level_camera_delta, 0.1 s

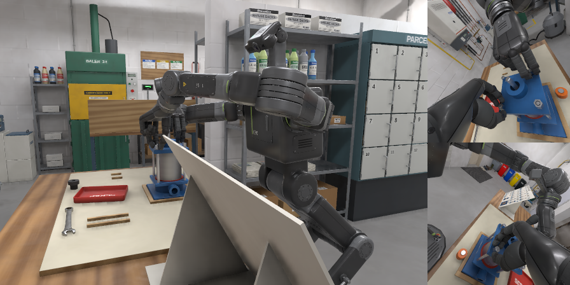R -124 158 1041, 4 100 -9, 35 -10 -93, 11, tips 15 34 124, 25 60 125, 6 62 125, -9 41 57, -22 41 51. L -173 157 925, -7 100 7, 73 10 -68, 15, tips 15 -32 124, 24 -62 126, 6 -62 125, -10 -40 63, -22 -38 57. Base. Camera 343, 0 16 99, 100 -1 0

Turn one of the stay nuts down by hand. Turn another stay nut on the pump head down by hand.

R500500500499458500498t500501501i499498500m500498501r499499505l500499504 L500500502500458501499t500498500i500503500m500502500r500500502l501500502 B500500500
